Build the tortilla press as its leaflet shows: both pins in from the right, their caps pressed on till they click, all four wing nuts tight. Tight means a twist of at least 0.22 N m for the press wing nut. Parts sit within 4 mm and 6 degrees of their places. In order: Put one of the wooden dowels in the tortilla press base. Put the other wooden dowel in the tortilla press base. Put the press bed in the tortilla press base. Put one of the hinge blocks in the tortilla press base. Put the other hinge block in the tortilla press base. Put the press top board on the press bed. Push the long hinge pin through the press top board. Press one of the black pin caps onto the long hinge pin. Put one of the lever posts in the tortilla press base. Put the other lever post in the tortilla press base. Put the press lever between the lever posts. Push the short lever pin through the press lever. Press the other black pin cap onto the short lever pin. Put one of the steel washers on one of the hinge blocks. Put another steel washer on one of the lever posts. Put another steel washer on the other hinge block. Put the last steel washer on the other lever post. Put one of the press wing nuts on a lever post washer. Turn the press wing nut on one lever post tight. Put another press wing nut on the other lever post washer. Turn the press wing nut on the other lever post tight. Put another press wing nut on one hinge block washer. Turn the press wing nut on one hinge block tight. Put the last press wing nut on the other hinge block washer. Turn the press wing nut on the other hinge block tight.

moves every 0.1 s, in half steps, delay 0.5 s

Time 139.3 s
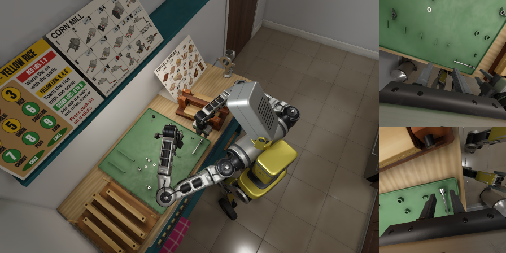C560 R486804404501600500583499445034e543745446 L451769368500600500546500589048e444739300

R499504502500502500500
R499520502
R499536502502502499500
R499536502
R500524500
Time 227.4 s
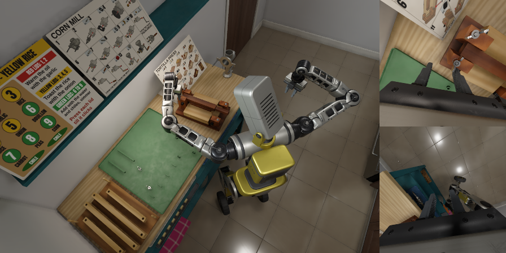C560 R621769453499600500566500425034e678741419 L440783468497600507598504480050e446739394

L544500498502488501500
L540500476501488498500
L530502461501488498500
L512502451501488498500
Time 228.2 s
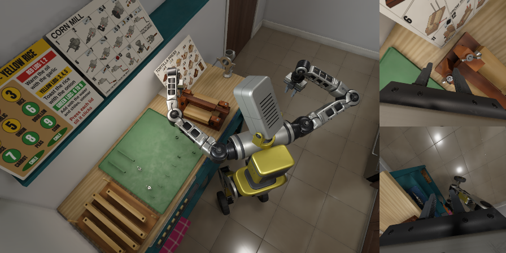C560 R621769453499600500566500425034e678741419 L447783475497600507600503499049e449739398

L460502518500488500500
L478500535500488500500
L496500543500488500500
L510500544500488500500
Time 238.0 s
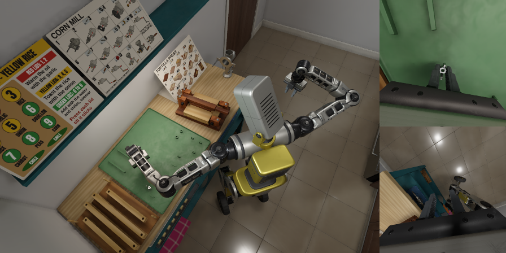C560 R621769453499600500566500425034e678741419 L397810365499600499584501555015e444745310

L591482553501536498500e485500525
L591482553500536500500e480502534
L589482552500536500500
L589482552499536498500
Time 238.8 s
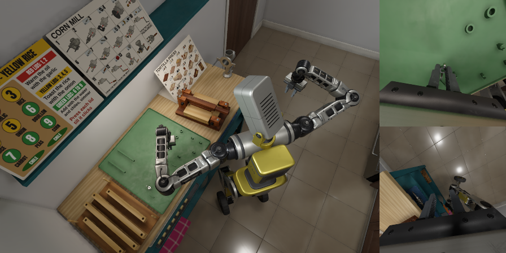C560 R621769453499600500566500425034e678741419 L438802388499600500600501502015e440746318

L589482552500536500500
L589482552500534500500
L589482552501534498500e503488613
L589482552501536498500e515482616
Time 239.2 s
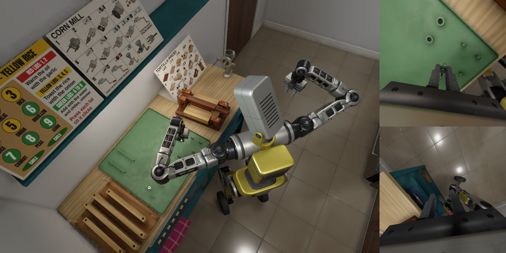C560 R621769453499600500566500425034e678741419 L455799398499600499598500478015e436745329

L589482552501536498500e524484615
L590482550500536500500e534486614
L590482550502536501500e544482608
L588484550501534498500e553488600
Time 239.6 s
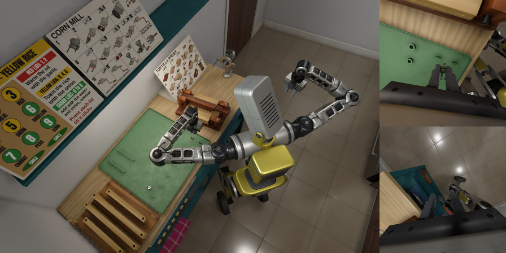C560 R621768453499600500566500425034e678741419 L478794411499600499586500449015e433744359

L570496541501528498500
L546512528501518498500
L523512513501508498500
hold
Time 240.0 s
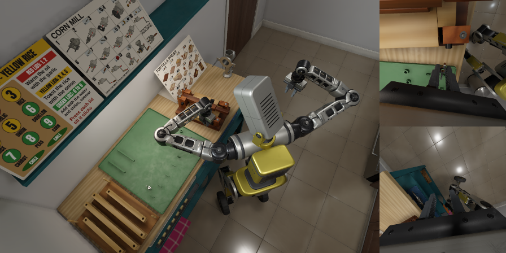C560 R621769453499600500566500425034e678741419 L498790422499600499569500427015e440740385

hold
L498510499502500501500
L498520499
L498522499
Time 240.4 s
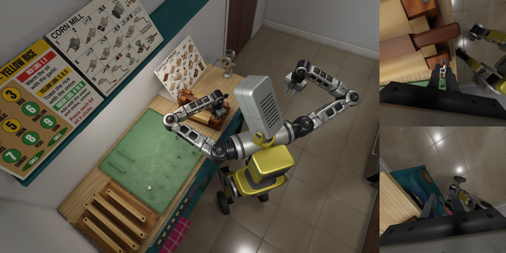C560 R621769453499600500566500425034e678741419 L511790430500600499555499416015e448740397

L500518500500508500500
L500510500500544500500
L499504502500576500500
L499504502500558500500
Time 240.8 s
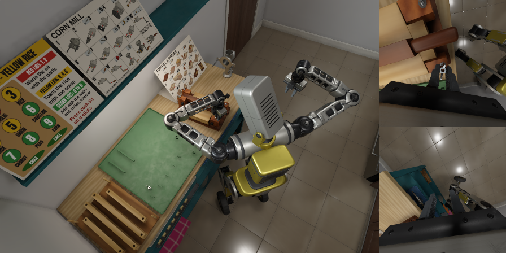C560 R621769453499600500566500425034e678741419 L512792430500600500554500416015e448741397

hold
hold
hold
L499502502500502500515
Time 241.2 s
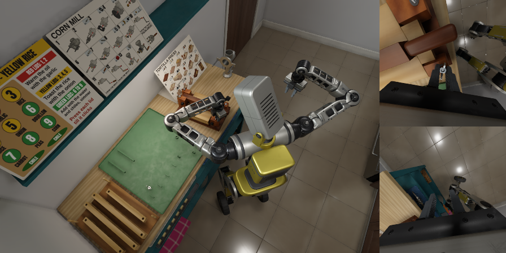C560 R621768453499600500566500425034e678741419 L511795430500600500534500406015e448743397

L500500500500502500535
L501500488
L507498477500498500500
L525498486500494500500
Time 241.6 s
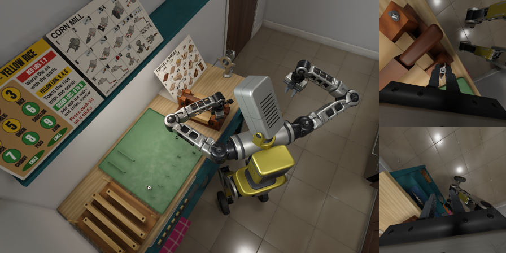C560 R621769453499600500566500425034e678741419 L511795430500600500517500402015e448743397

L541500495500490500500
L538500482500488500500e517488521
L523500463500488500500e503488505
L497500458500488500500e487498486
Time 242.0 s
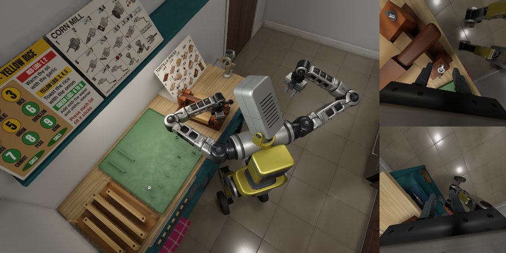C560 R621769453499600500566500425034e678741419 L512795428500600500517500401050e447743396

L478500460500490500500
L464500473500488500500
L460500487498488499500
L460502508498488499500
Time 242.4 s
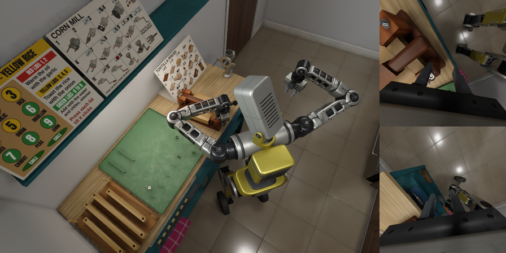C560 R621769453499600500566500425034e678741419 L519795424500600501525501403050e451741401

L468502531500488500500
L487500544499488502500
L507500548499488502500
L526500539502488501500
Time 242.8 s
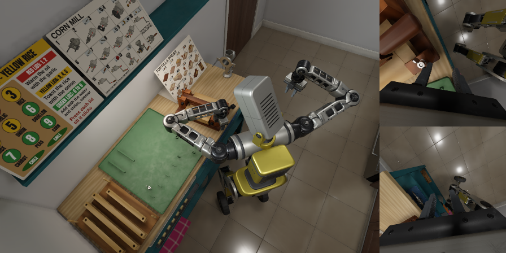C560 R621769453499600500566500425034e678741419 L513795417500600500534500406050e445742393

L539500525502488501500
L547500509500488500500
L548500491500488500500
L533502470501488498500
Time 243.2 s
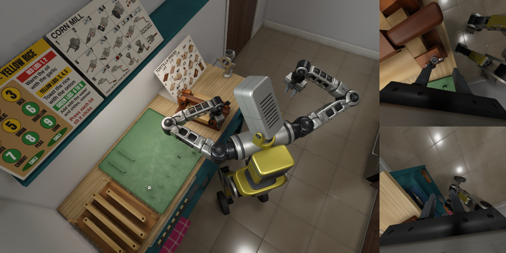C560 R621768453499600500566500425034e678741419 L510795425500600500542500409049e445742394

L516500457501490498500
L496500457500490500500
L476500468500488500500
L460502480498488499500
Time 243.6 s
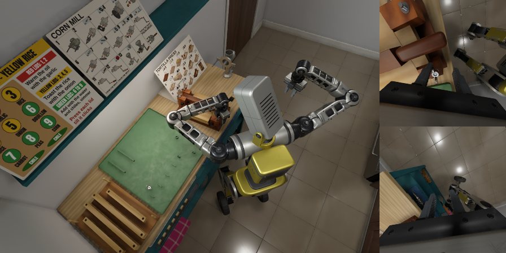C560 R621769453499600500566500425034e678741419 L519795428499600500551500414050e452742402

L455502491498488499500e468498458
L461500514500488500500e478494469
L473500538500488500500
L495500546499488502500
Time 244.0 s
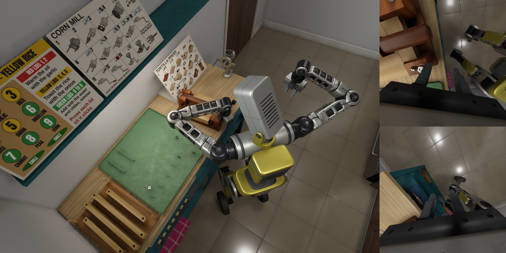C560 R621769453499600500566500425034e678741419 L519795420500600501558501418050e450742399

L519500545499488502500
L535500539500488500500
L542500528502488499500
L545500504502488501500
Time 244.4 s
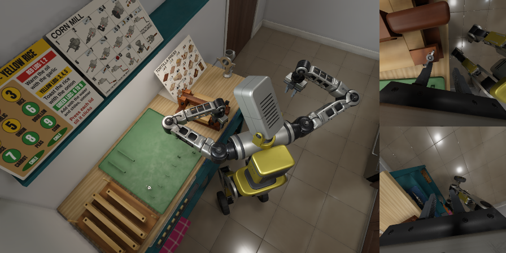C560 R621769453499600500566500425034e678741419 L511795422500600500565500424049e445742393

L543500481500488500500
L524500465500488500500
L504500457500488500500
L485500458500488500500
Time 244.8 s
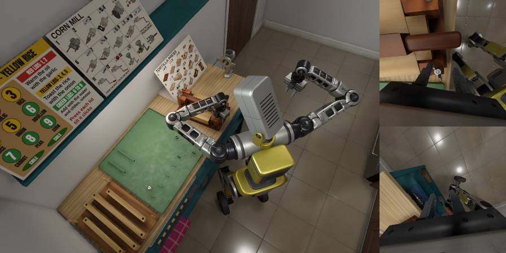C560 R621769453499600500566500425034e678741419 L517795431500600500572500430050e451742401

L472502465500490500500
L461502483498488499500
L457500506498488499500
L467500528500488500500
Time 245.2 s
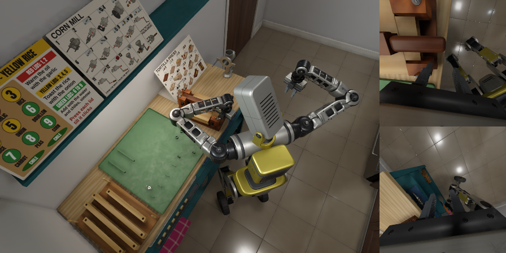C560 R621769453499600500566500425034e678741419 L522795425499600500578501438050e454742404

L480500542500488500500
L499502548500488500500
L519502545499488502500
L534500535501488502500
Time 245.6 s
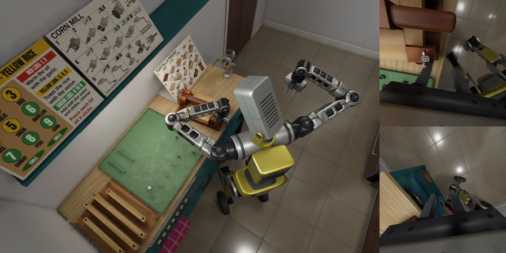C560 R621769453499600500566500425034e678741419 L515795421500600500583500444049e447742396

L545500519502488501500e533490536
L545500494502488499500
L538500475501490498500
L519500464500490500500
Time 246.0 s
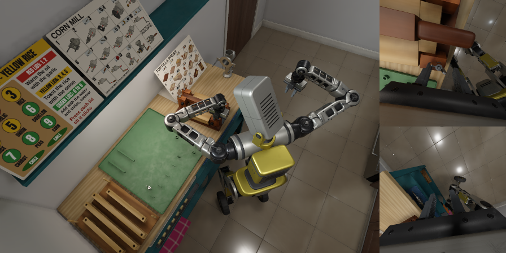C560 R620768453499600500566500425034e678741419 L514796430500600499588500453050e450743399

L497500460500488500500
L478500460500488500500
L468500468500488500500
L459500492500488500500
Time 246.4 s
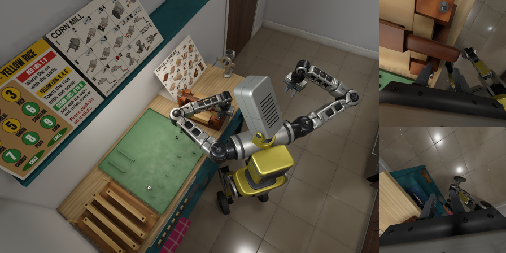C560 R621769453499600500566500425034e678741419 L523796430500600500592500461050e455741405

L456502515498488499500
L472502534498488501500
L489500545499488502479
L490500535
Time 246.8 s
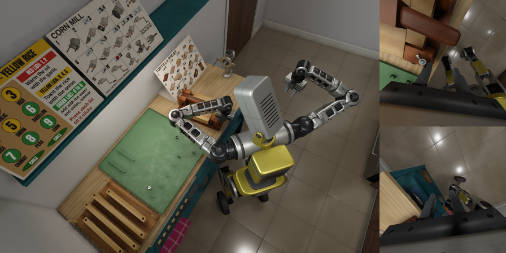C560 R621769453499600500566500425034e678741419 L520796422500600501595501469049e451741401

L483500516
L487500503
hold
L499500502
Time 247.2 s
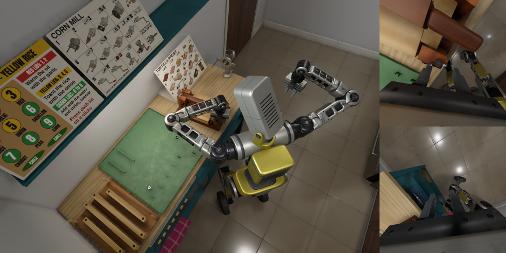C560 R621768453499600500566500425034e678741419 L514796428499600499598501478041e449742398

L499500502500500500472
L500500500
hold
hold
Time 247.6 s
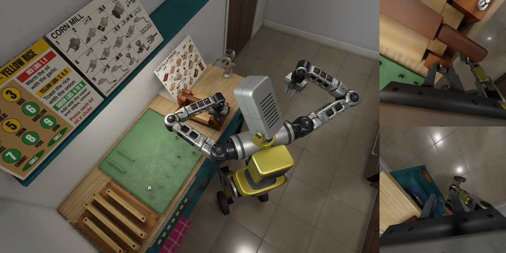C560 R621769453499600500566500425034e678741419 L511796430499600500598500479028e448742397

L498500499500506500500
L498500499500544500500
L498500499500586500500
L498500499500604500500e497496497
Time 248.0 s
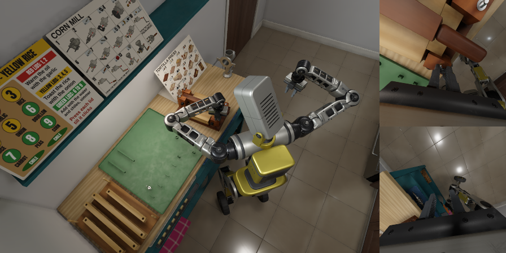C560 R621769453499600500566500425034e678741419 L512796430500600500598500479014e448742397

L498500499500606500500
L498500499500606500500
L498500499500608500500
L498500501500608500500
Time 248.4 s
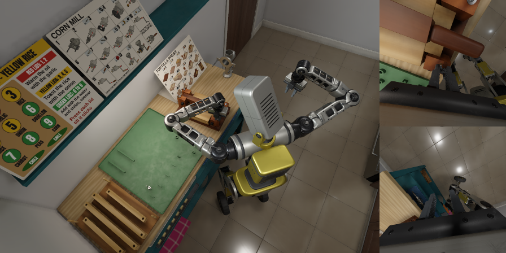C560 R621769453499600500566500425034e678741419 L512796430500600500590500457014e448743397

L498498501500608500500
L498498501500608500500
L498498501500600500500e497494497
L498498501502564501500
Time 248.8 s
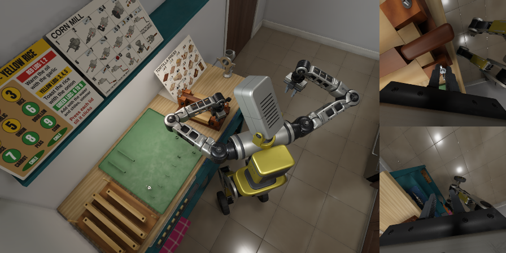C560 R621769453499600500566500425034e678741419 L512796430500600500521500402014e448743397

L498498501502526501500
L498498501500510500500
hold
hold
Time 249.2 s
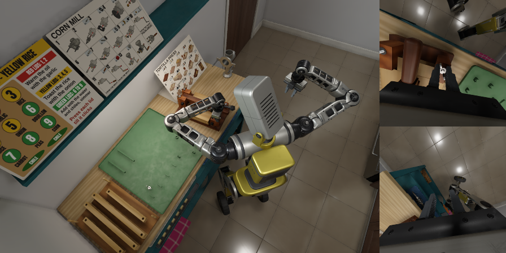C560 R621769453499600500566500425034e678741419 L512796430500600500447500415014e448743397

L498498501500506500516
hold
hold
hold
L501496498
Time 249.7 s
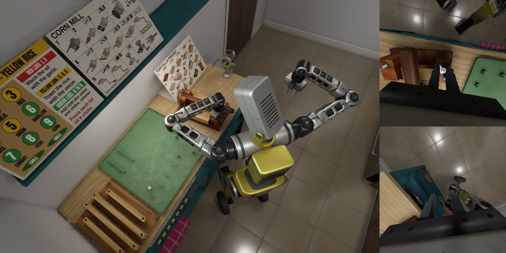C560 R621769453499600500566500425034e678741419 L512796430500600500440500420014e447743397

L501468498
L497440497
L487430488502494501500
L474436476500486500500
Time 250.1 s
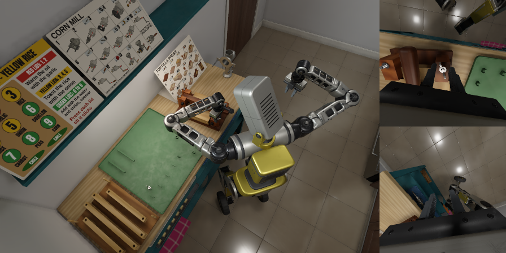C560 R621769453499600500566500425034e678741419 L511796430500600500438500421030e447743397

L469458470500476500500
L469482470500468500500
L468496468498464499500
L462504464498462499500
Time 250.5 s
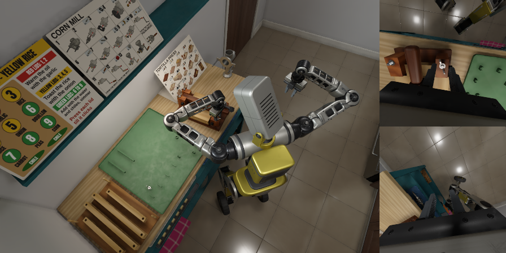C560 R621769453499600500566500425034e678741419 L511787430500600500438500421030e447738395

L459510461499462502500
L458512459499464502500
L458512459500464500500
L457512461500464500500
